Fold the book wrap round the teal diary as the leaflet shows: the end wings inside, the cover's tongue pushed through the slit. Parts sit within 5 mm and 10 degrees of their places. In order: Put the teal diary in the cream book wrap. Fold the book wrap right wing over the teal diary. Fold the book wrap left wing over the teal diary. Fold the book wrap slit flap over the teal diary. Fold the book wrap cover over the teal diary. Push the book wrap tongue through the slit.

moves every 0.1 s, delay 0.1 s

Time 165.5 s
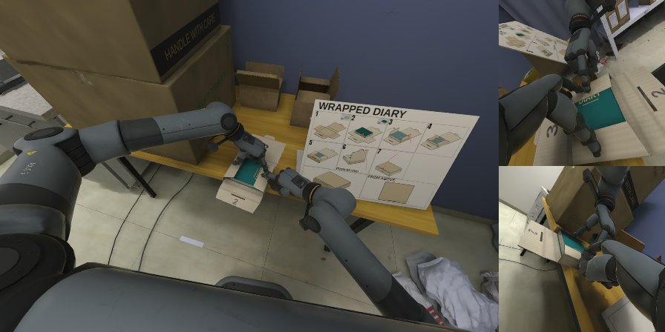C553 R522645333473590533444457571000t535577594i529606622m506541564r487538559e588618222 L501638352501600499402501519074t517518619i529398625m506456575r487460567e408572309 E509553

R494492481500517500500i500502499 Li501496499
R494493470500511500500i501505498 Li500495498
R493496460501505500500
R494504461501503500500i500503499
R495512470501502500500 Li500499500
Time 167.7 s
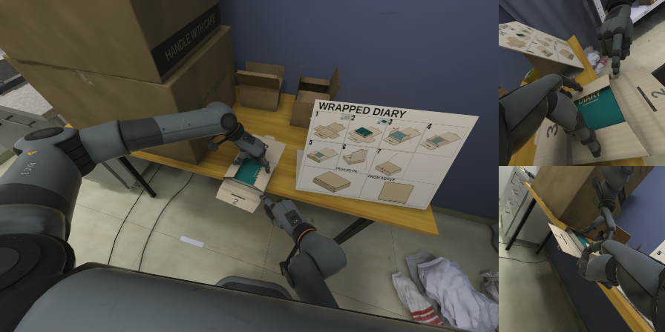C553 R518650311482590539461457581000t535577594i530610621m506541564r487538559e564615189 L501637352501600500402501519075t517518618i529396623m506456575r487460567e408572309 E509553

Lt500499501i499507502
Li499506502
Li499506502
hold
hold
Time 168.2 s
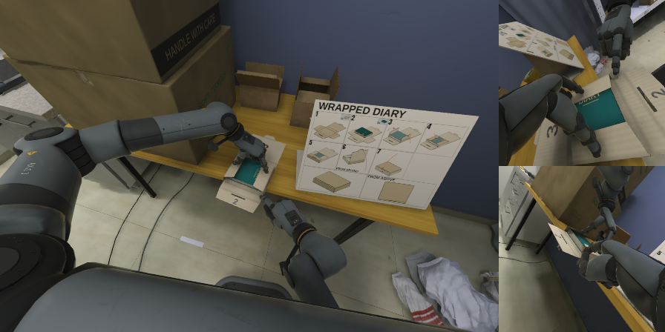C553 R518650311482590539461457581000t535577594i529610621m506541564r487538559e564615189 L501637352501600500402501519072t516518619i528402626m506456575r487460567e408572309 E509553

Li500503500
Li500501500
Li500500499
Li500499500
Li500499500
hold
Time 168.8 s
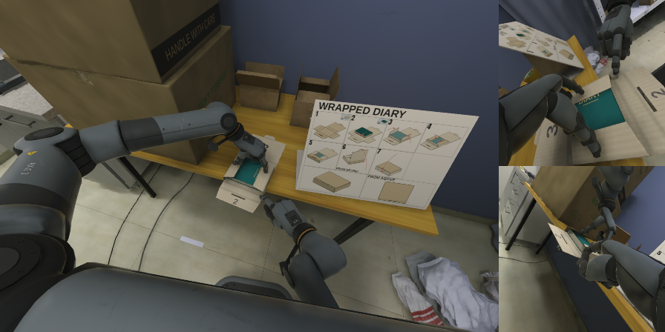C553 R518650311482590539461457581000t535577594i530610621m506541564r487538559e564615189 L501637352501600500402501519072t516518619i528403626m506456575r487460567e408572309 E509553

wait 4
Li500499499
hold
hold
hold
Li500501500
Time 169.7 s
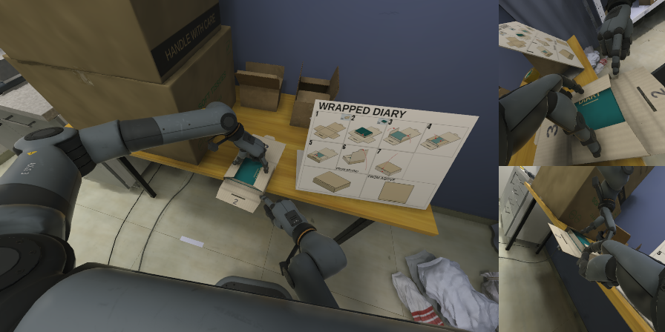C553 R518650311482590539461457581000t535577594i530610621m506541564r487538559e564615189 L501637352501600500402501519072t516518619i528402625m506456575r487460567e408572309 E509553

Li500502501
Li500503501
Li500504501
hold
hold
